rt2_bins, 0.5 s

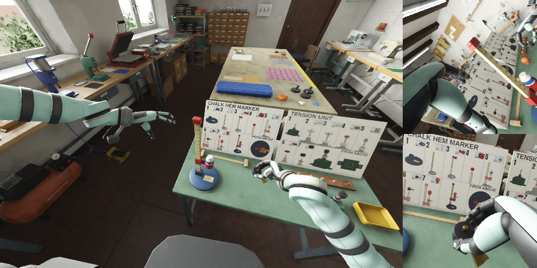R 413 -170 180, 22 52 -83, 93 -38 1, 29, tips 14 18 105, 19 60 105, 4 59 105. L 450 212 327, 24 -38 -89, -47 76 -45, 81, tips 13 10 103, 18 -89 104, 3 -89 105. Base. Camera 99 12 666, 71 11 -70, 14 -99 -1

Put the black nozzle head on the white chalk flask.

0 139 185 147 127 127 200 211 128 128 128 128 128 128 128 128 128 128 128 128 128 128 128 0 128 128 128 128 128 128 128 128 128 128 128 128
